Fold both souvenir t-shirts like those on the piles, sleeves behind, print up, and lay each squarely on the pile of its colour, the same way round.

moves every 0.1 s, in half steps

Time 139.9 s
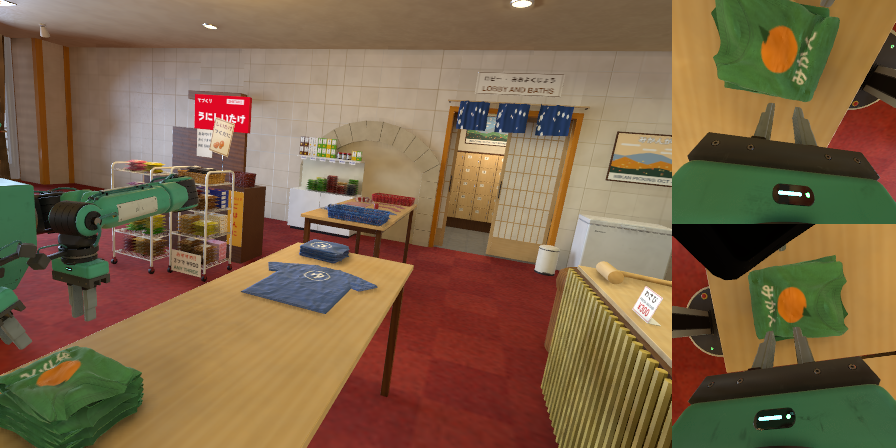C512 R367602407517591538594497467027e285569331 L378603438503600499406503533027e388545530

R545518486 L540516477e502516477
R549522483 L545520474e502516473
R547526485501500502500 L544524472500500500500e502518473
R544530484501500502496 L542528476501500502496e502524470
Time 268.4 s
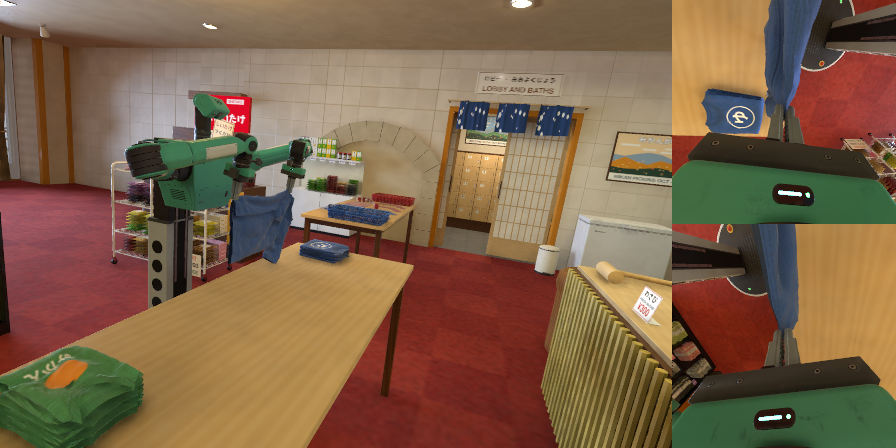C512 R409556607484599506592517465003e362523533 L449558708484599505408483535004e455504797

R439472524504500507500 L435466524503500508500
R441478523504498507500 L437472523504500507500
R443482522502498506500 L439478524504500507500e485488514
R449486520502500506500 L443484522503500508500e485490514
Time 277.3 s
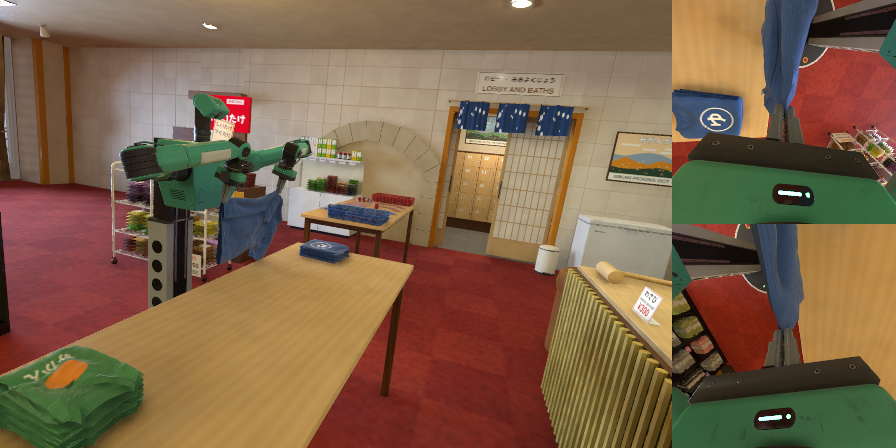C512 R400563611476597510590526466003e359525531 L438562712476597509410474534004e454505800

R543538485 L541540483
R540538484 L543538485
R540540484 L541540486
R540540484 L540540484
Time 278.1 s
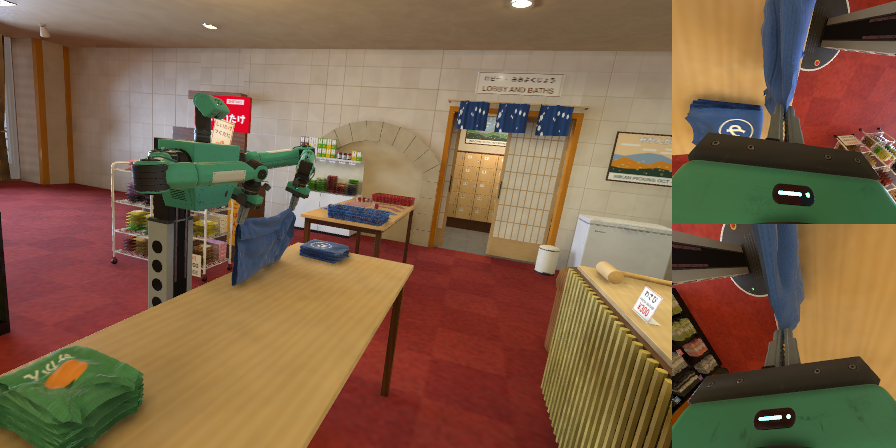C512 R419581604476597510590526466003e366534533 L457581705476597509410474534004e461513792

R536542486 L536542486e516514476
R535544485 L537544484
R538542485 L540542484
R540542484 L538542485
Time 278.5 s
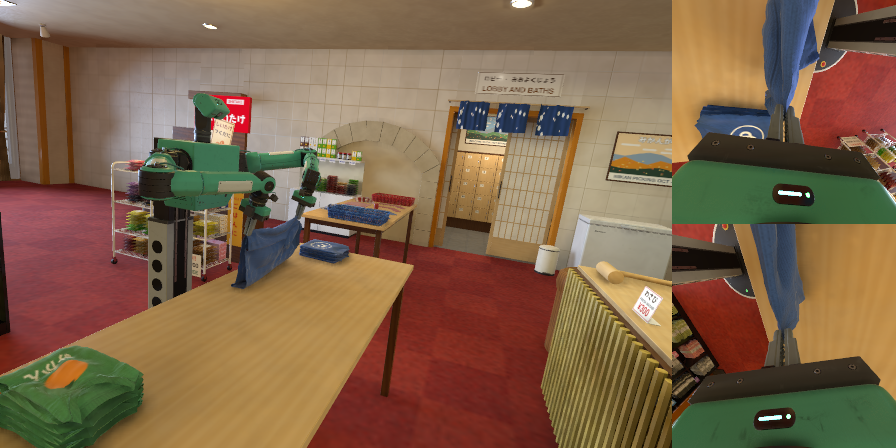C512 R427591600476597510590526466003e369538535 L466591702476597509410474534004e465517786

R540542484e524514511 L538542485
R538542485e524510511 L538540485
R538540485 L540540484
R540540484 L540540484
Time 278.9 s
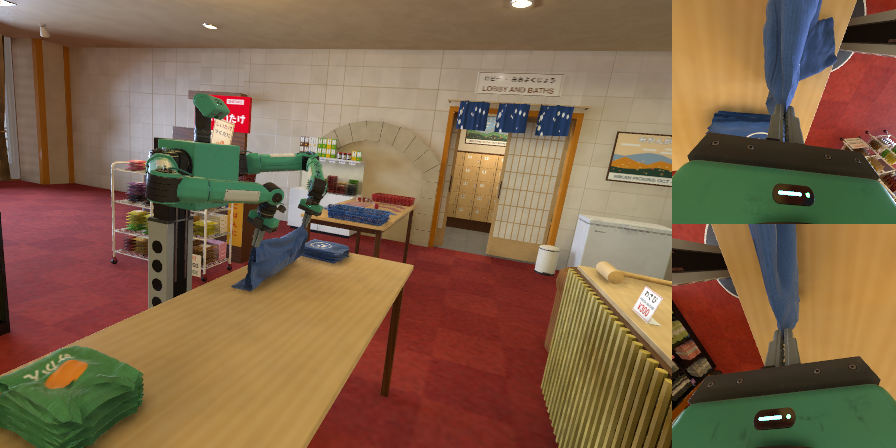C512 R436600597476596510590526466003e374541537 L475600699476597509410474534004e468521781

R540540484 L539540483498500501500e515522467
R538542485 L540542484e514518465
R538542485500500500500 L538542485500500500500
R538542485 L538542485
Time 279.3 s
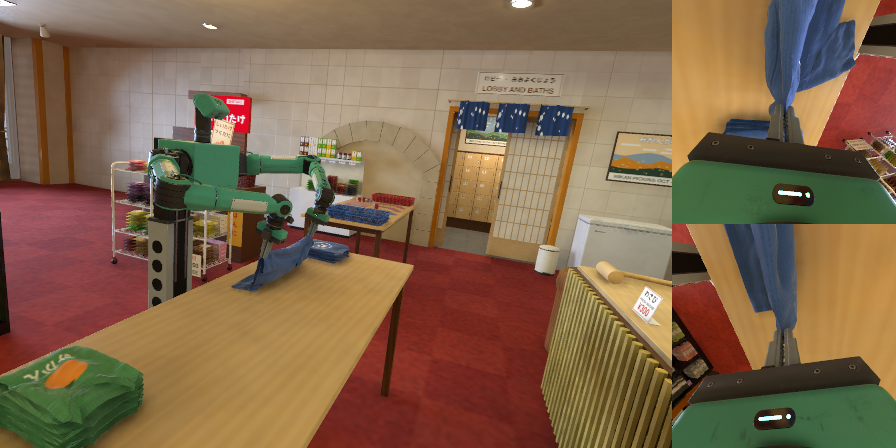C512 R445609593475596510590527466003e379546540 L484610695475596509410473534004e471526774

R538540485 L538540485501500502500
R536538486500500500500 L535538485
R535534488 L534534486
R530528488 L529526489500500500500
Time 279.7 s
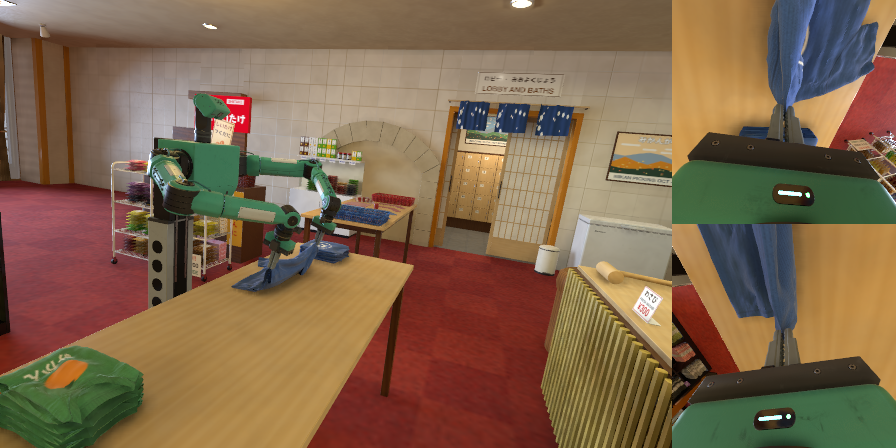C512 R454618590475596510590527466003e384550544 L492618692474596510410472534004e473531767

R524520490501500502500 L525520491
R516514492 L517516494
R512510497 L511510495
R504504500 L505504497
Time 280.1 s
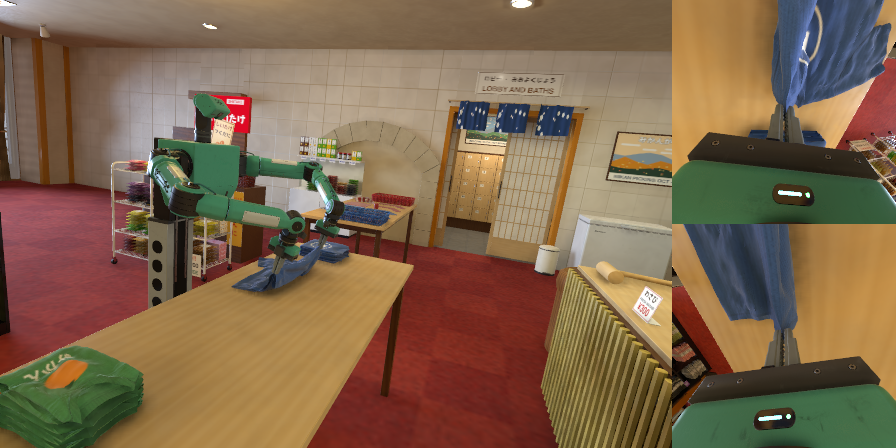C512 R458621589474596511590528466003e388551546 L496621690474596510410472534004e474534764

R500500500
hold
hold
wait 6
R503502498 L502502499501500502500
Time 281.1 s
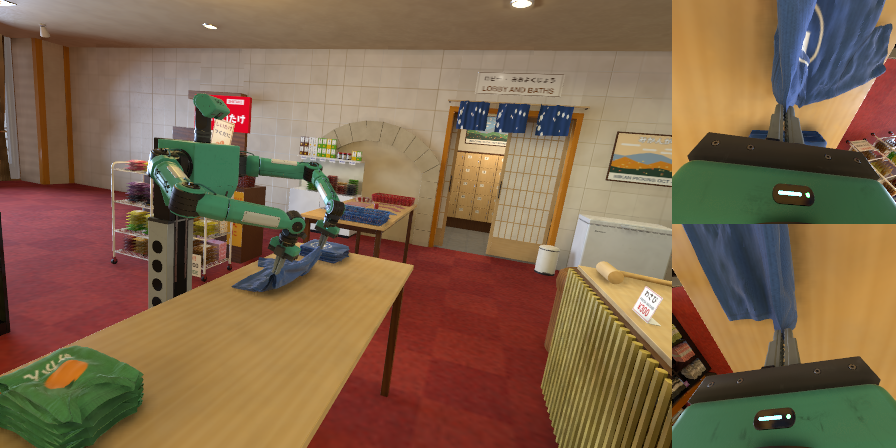C512 R458621589474596511590528466003e388552547 L496621690474596510410472534004e474535763

R510506496 L508506497e503502482
R517512494 L517512494
R522516491 L525514491
R527518490498498501500 L526518488
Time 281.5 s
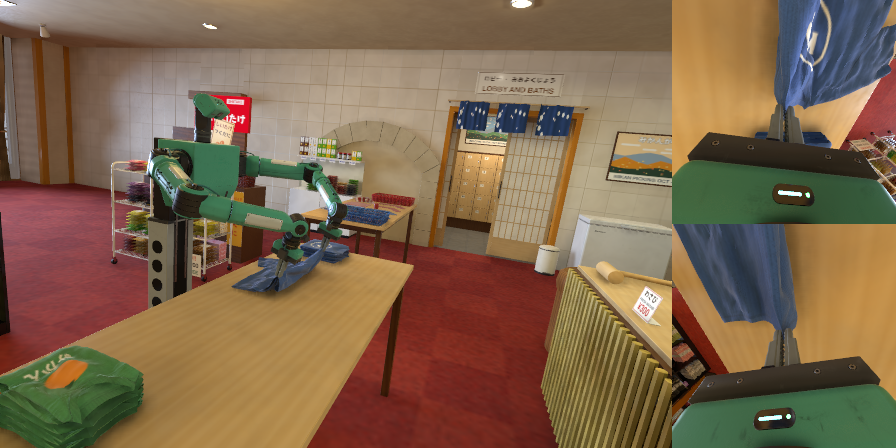C512 R462624587474596511589529466003e390553549 L500624689473596510410471534004e474536759

R529518489 L529518489501498502500
R529518489501500502500 L529518489
R528518487 L527520490501500502500
R529518489501500502500 L529518489501500502500
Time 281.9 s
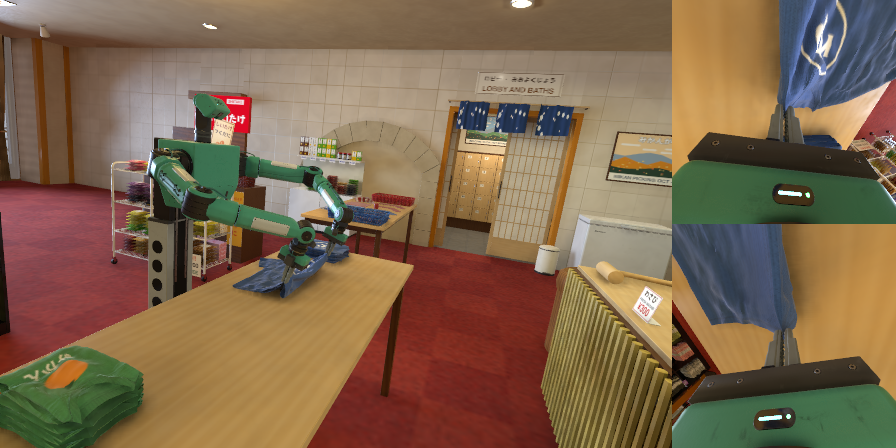C512 R468628585472595511589530466003e396555554 L506629687472595511411470533004e475540753

R529518489499500503500 L528518487501500502500
R529518489499500503500 L528518487501500502500
R527520490501500502500 L527520490499500503500
R527520490501500502500 L527520490499500503500e498528444
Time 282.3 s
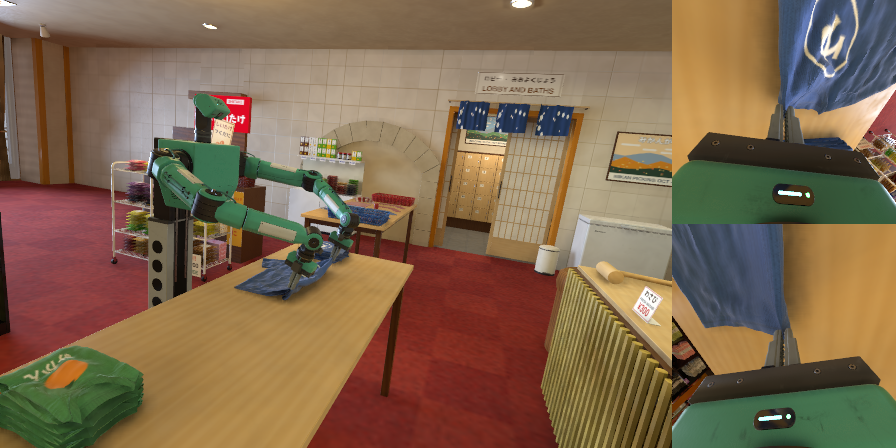C512 R475633582470595512588532466003e402557560 L513633684469595511411468533004e475546745

R527520490 L527522490501500502500e495526439
R524522490501498502500 L524522490
R522524491 L522524491501500502500
R524524492499500503500 L522524491
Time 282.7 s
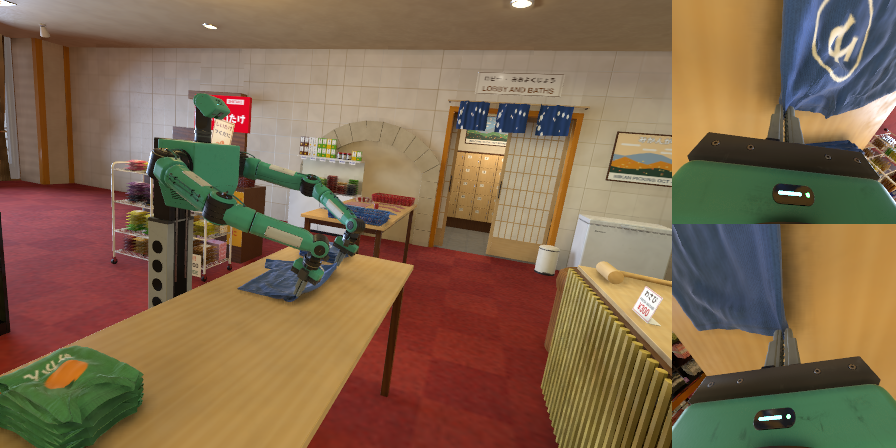C512 R481638580468594513588534467003e408560569 L519638682468594512412466533004e474551734

R521522492 L519522493501500502500
R513516494 L514516496501500502500
R507510496500500500500 L508512497
hold
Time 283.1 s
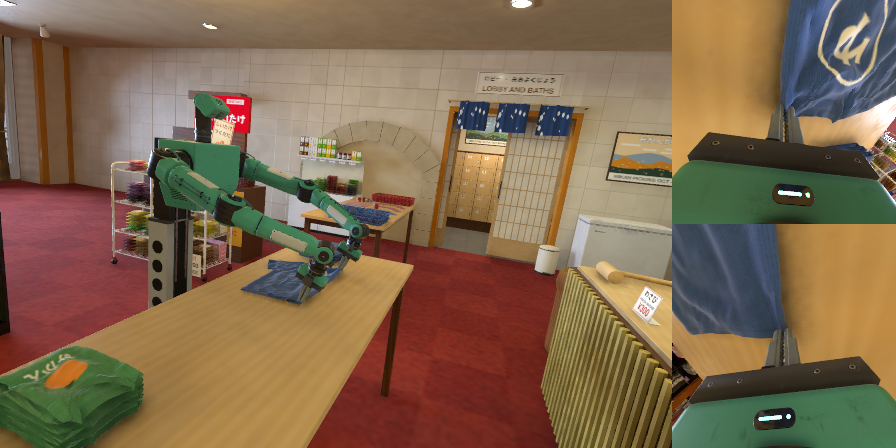C512 R485643578467594513587535467003e414563578 L523643680466593512413464533004e471557724

R497498502
hold
hold
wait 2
L494496502
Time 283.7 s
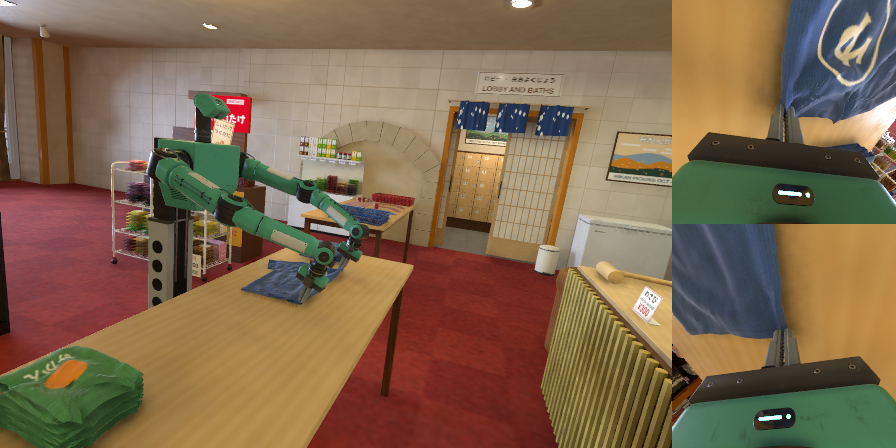C512 R485643578467594513587535467003e414563579 L524643680467594512412465533004e471557724

R492496503
L494496502
hold
R497498502
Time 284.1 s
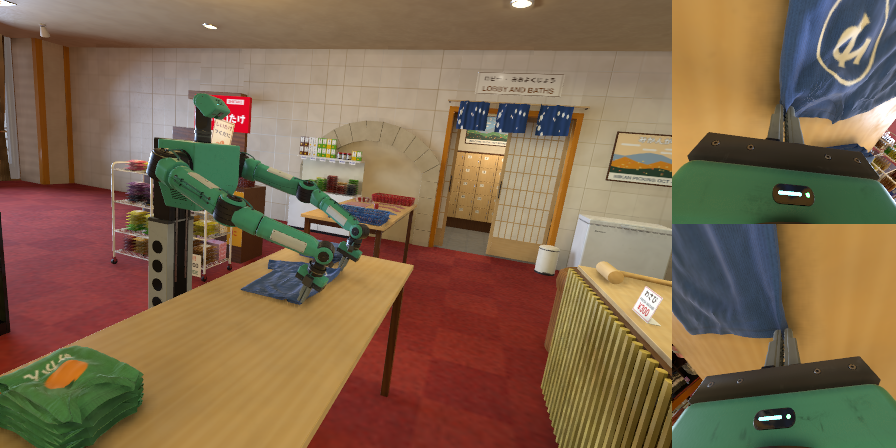C512 R485643578467594513587535467003e413563578 L523643680467594512412465533004e471557724

hold
hold
hold
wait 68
R496496500500500500510 L495498503500500500510
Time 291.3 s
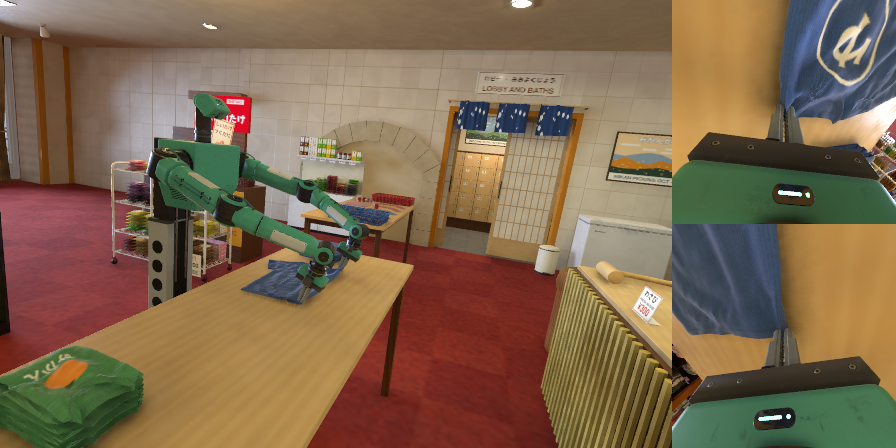C512 R485643579467594513587535467005e414563578 L523643680467594512412465533006e471557724

R496496500500500500509 L495498503500500500508
hold
L496496500
R495498503500500500512 L496496500500500500512
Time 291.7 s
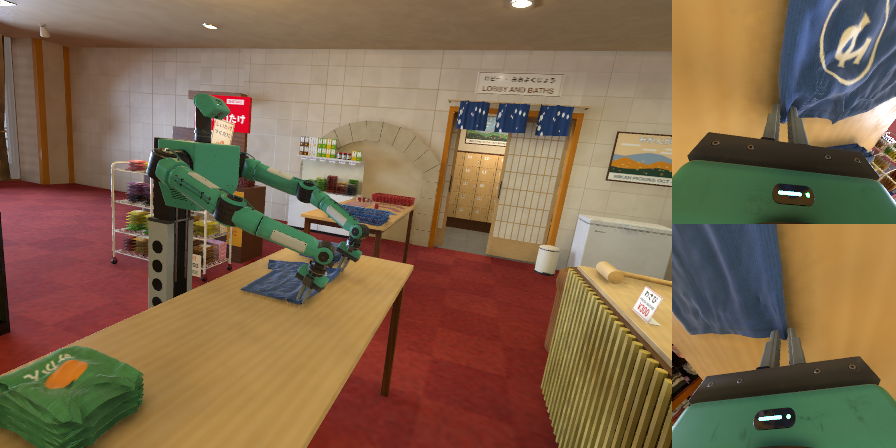C512 R485643578467594513587535467012e414563578 L523643680467593512413465533012e471557724

hold
hold
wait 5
R500492500 L498492501
R502486499 L500488500
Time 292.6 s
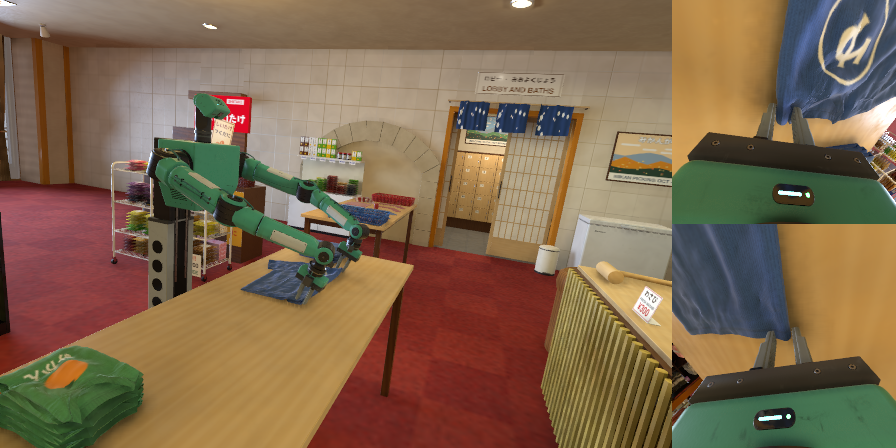C512 R485643578467593513587536467024e414563579 L523643680467593512413464533024e471557724

R502480499499500498500 L503482501499500498500
R502476499 L504476500
R502472499498500497500 L502470499500500496500
R500468500500500496503 L499468498500500496503
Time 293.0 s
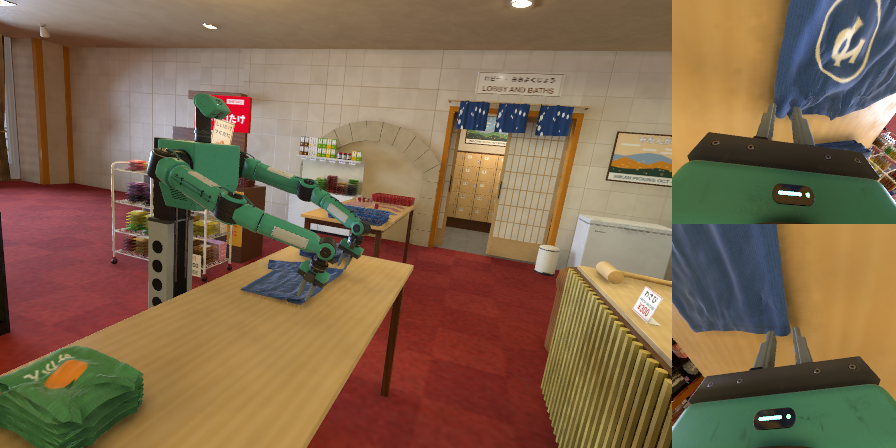C512 R486638578468594512588534466024e414560577 L525639679468594512412466533024e472554725

R496468500498500494500 L498466504498500494500
R490468504497500492500 L492468505497500492503
R476468508496500490500 L479468511496500490500e513462554
R461468513495500489504 L463466516495500489500e511454574
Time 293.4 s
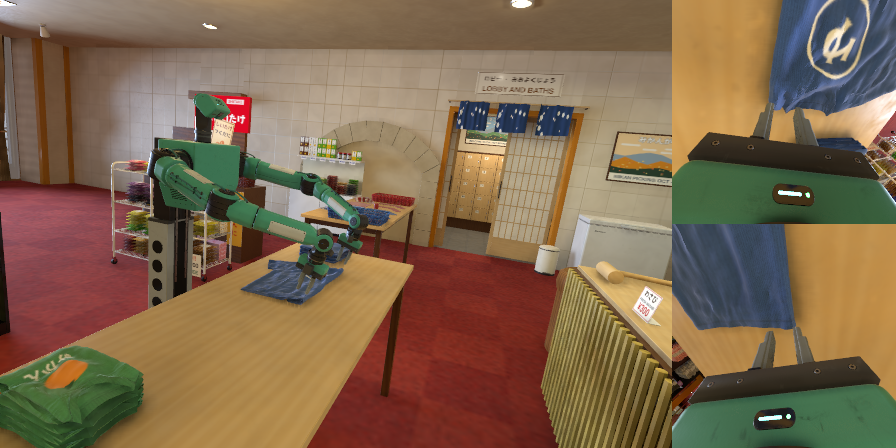C512 R485632579474596510590528466027e408556567 L523632680473596510410472534030e474547735

R447468517494500487500 L448466523494500487500e508456585
R438470522496500486500 L441470526494500487504e501458584
R435476524497500488500 L437476528494500487500
R433484525497500488504 L437482528495500489500
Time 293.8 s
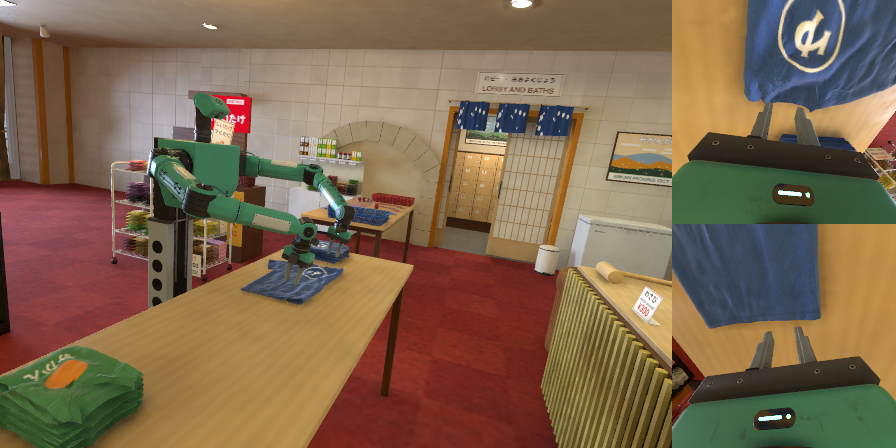C512 R472626583484598506592518465031e394552552 L511626685484598506408482535034e475536755

R437492523496500490500 L441492526496500490500
R440498521496500490500 L442498525496500490500
R443502522497500492500 L442502525496500490500e493488545
R441504523497500492500e484502489 L442502525495500492503e491486539
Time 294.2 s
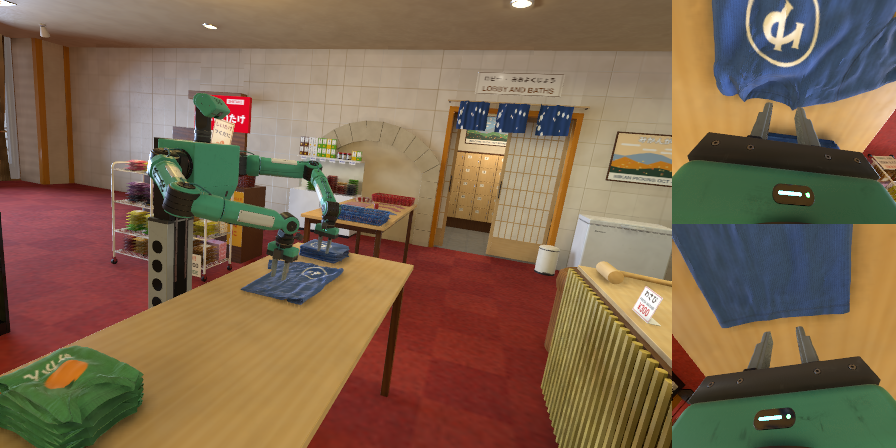C512 R460625587491600503593509465035e383551544 L498625690491600504407491535034e473533767

R438506522497500492500e462498477 L442506525496500493500
R437508521498500489503 L443512526497500492500
R446510520497500492500 L449510520497500492500
R456512516498500494500 L457510518498500494500
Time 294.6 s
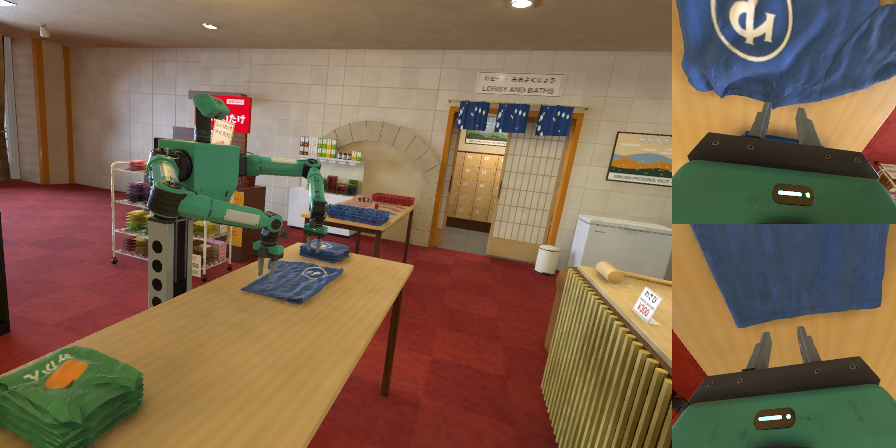C512 R447627592498600501593502464038e375551539 L487627695498600501406498535037e470531776

R468512513500500496500 L468512513498500497500
R475508509499500498500 L478508509498500497500
R485504507 L487504506
hold
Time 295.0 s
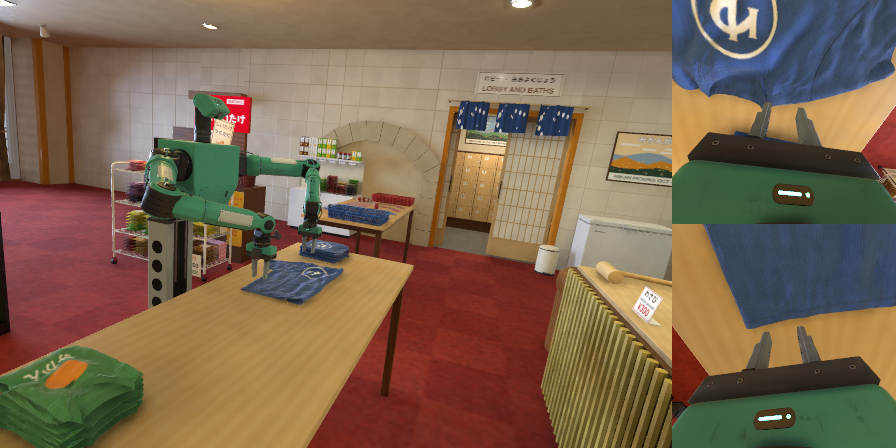C512 R442629594500600500593500464038e371552537 L482629697500600499406501535037e469532779

hold
L498498501
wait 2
R500498500 L500498500
R502498499
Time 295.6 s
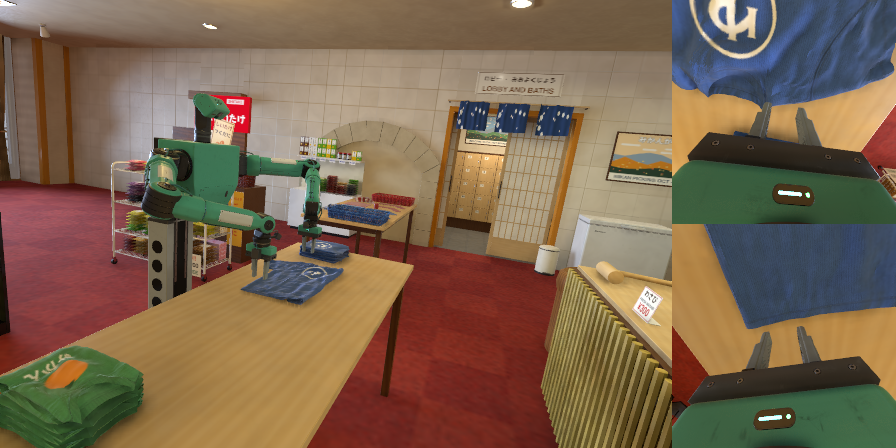C512 R442630594500600500593500464038e372552537 L482629697500600500406500535037e469532779

L500500500
hold
hold
hold
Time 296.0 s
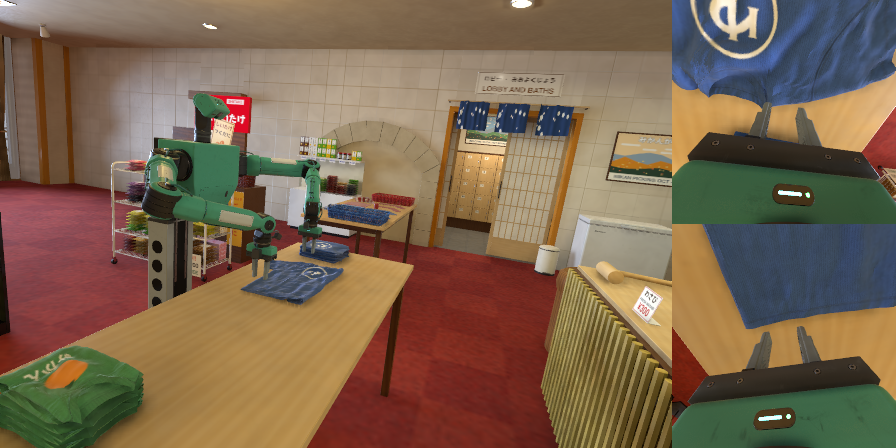C512 R442630594500600500593500464038e372552538 L482630697500600500406500535037e469533779

R498508501 L497508502
R499518506 L496520505e504506491
R500530507 L496532505
R501536509 L498536504
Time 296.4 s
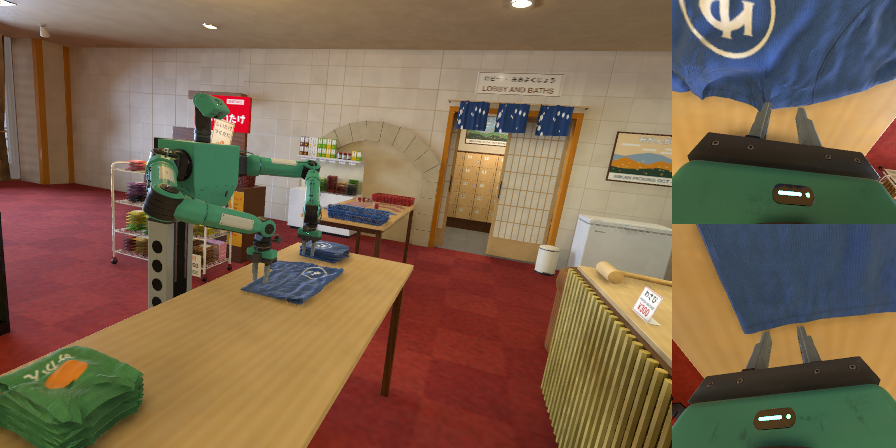C512 R443635595500600500593500465038e373554538 L481635698500600500406500535037e470534778

R499538510 L497538507
R500534507 L496536505
R498530504 L498532504
R497526502 L498528501
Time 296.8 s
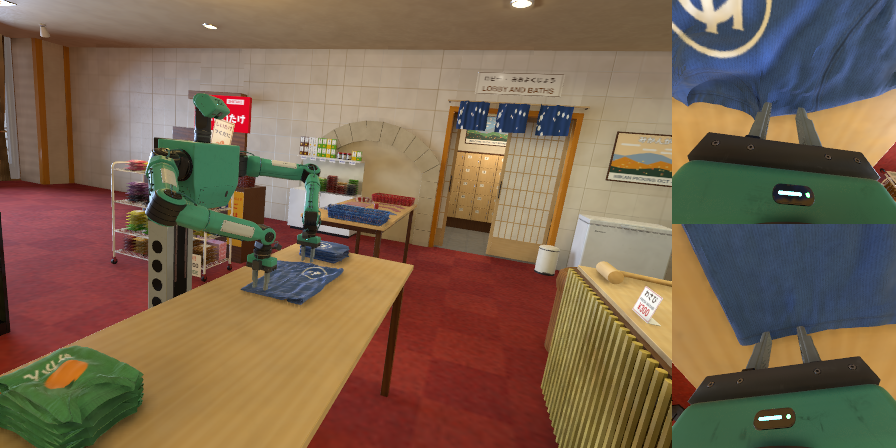C512 R443642596500600500593500464038e374558540 L481643698500600500406500535037e470538777

R498524501 L497526499
R498522501 L497522499
R498516501 L498516501
R498510501 L498508501
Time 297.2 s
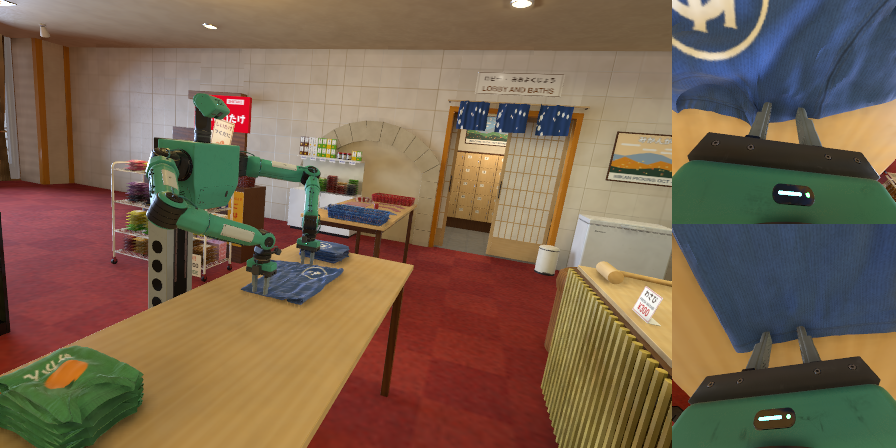C512 R443646596500600500593500464038e374561541 L481647698500600500406500535037e470542775

hold
hold
R498504501500500500500
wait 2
R498504501500500500492 L498504501500500500494
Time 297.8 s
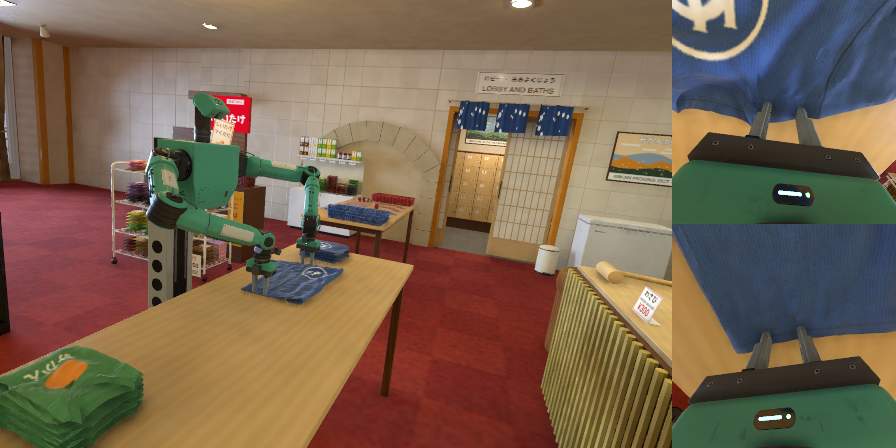C512 R443646596500600500593500464038e374561541 L481647698500600500406500535037e470542775

hold
hold
hold
R497502499500500500494 L498504501500500500493
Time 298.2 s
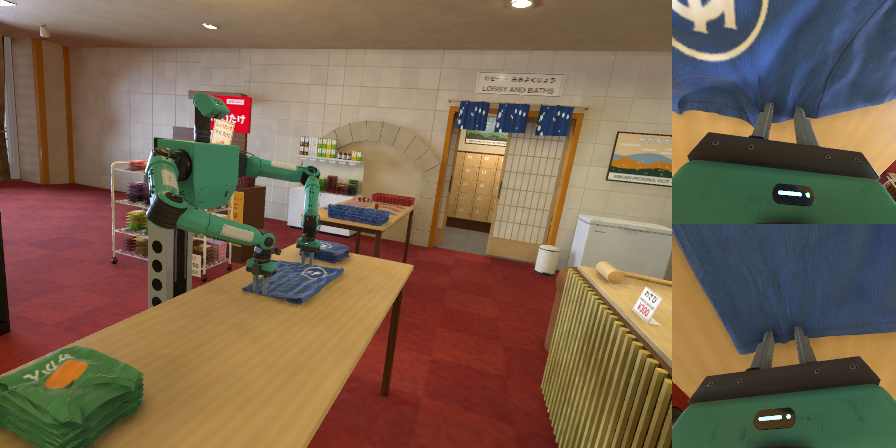C512 R443646596500600500593500464030e375561541 L481647698500600500406500535031e470542775

hold
hold
hold
R498504501500500500494 L499504503500500500494
hold
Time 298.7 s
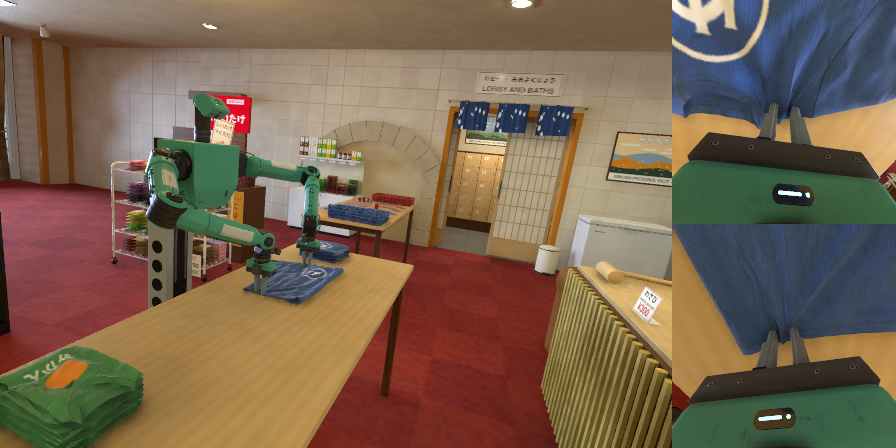C512 R443646596501600500593499465019e374561541 L481647698500600499407501536018e470542775

hold
hold
R497504499500500500493 L498504501501498502494
hold
hold
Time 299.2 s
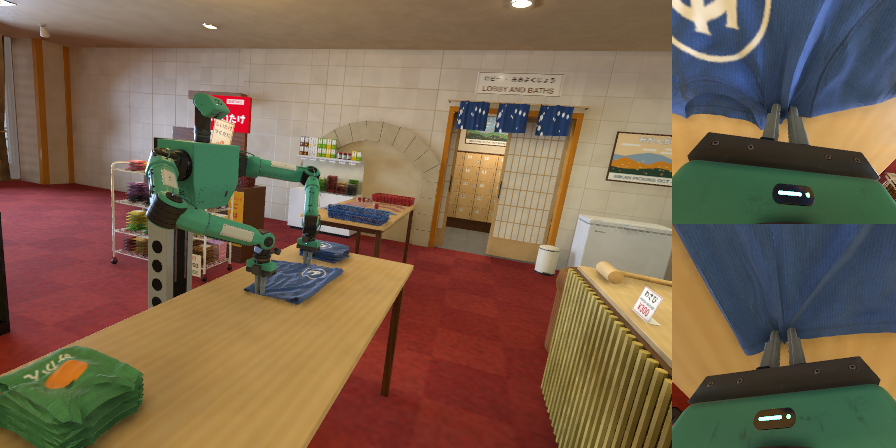C512 R443646596501600500594499465012e374561541 L481647698500600500406500535013e470542775

hold
R499504498501500502495 L499504503502500499495
hold
R497504499500500500503 L497504502500500500500
